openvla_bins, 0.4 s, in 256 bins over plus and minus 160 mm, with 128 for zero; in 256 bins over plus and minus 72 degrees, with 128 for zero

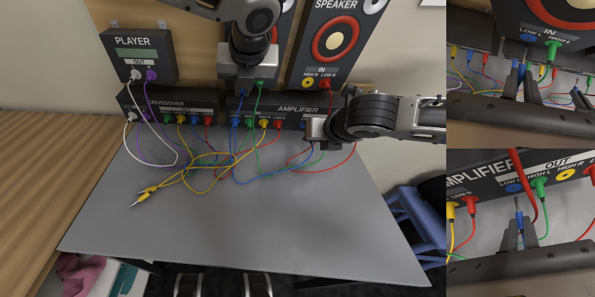R 253 -29 494, 5 12 99, 100 6 -5, 12. L 48 -144 428, 4 23 97, 100 7 -5, 12. Base. Head 0 49. Camera 1243, 0 -66 -75

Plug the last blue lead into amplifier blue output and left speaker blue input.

129 117 138 128 128 128 0 129 117 136 129 128 128 0 128 128 128 128 128
